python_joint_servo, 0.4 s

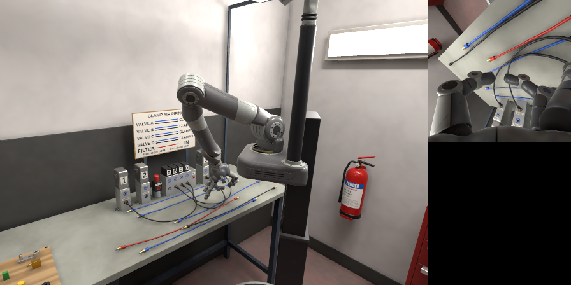R joints -42 60 -42 145 75 16 -99, 275 -140 103, -21 -42 -88, 86 35 -37, 17, tips 0 -21 158, 30 124 157, 0 19 160, -30 122 160. Torso joints 990. Base. Camera -36 1106 720, 29 -92 -27, -95 -30 2
arm.servo_j([-0.737, 1.054, -0.736, 2.526, 1.315, 0.285, -1.734])
arm.gripper.move(0.017)
arm.move_thumb(0.000, -0.021, 0.158)
arm.move_index(0.030, 0.124, 0.157)
arm.move_middle(0.000, 0.019, 0.160)
arm.move_ring(-0.030, 0.122, 0.160)
torso.move(0.990)
base.move(0.000, 0.000, 0.000)

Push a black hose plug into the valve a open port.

arm.servo_j([-0.758, 0.940, -0.685, 2.525, 1.582, 0.522, -1.685])
arm.gripper.move(0.016)
arm.move_ring(-0.030, 0.126, 0.156)
torso.move(0.989)
